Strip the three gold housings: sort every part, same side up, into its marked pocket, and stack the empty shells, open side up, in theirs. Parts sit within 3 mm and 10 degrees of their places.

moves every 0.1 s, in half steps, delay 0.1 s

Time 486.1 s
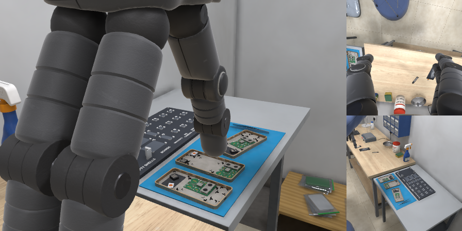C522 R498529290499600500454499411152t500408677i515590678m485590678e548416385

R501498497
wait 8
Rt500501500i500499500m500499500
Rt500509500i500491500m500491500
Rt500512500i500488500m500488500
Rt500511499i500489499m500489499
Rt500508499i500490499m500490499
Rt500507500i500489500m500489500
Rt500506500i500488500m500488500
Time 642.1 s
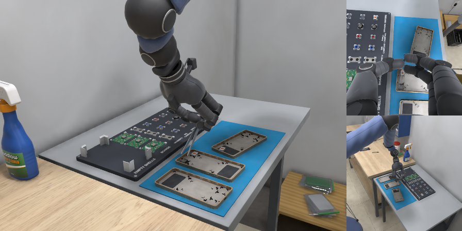C522 R514579439534582546582498443000t500489659i515509660m485510660e555431429

Rt500501500
hold
hold
Rt500501499
hold
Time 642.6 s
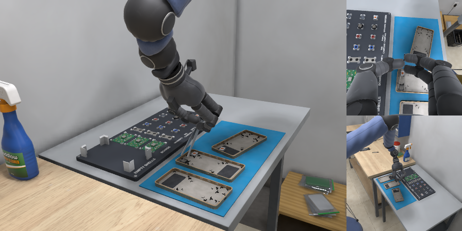C522 R514580439534582546582498443000t500489659i515509660m485510660e554432429

R500504496
R497512495501502502500
R497514493
R497512493
hold
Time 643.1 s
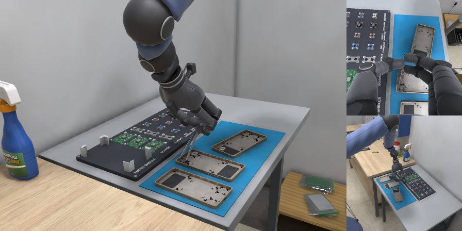C522 R513582439534582546581499442000t500489659i515508660m485510660e553434429

R499500498
hold
hold
hold
Rt500503498i500499499m500497499
Rt500505497i500497498m500496498
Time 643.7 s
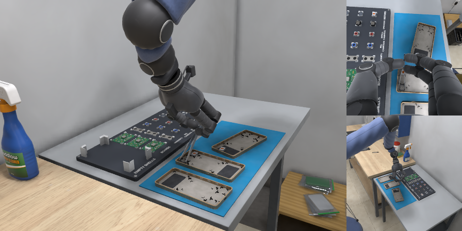C522 R513584439534582546581499442000t500489659i515508660m485510660e553435429

R499496498t500507496i500496497m500494497
hold
hold
hold
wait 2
R500494496
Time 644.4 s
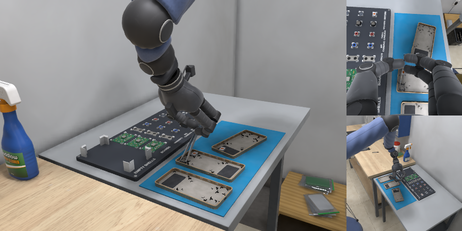C522 R513583439534582546581499442000t500489659i515508659m485510660e553435429

R500492496
R503490496
R505486497e504492498
R505484497e504490498
R506484495e504492500
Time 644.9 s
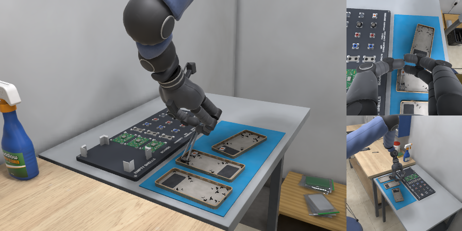C522 R513581439534582546581499442000t500489659i515508659m485510660e554433429

R504490494e503498501
Re499502503
hold
hold
R499490507500500500500
R495482518
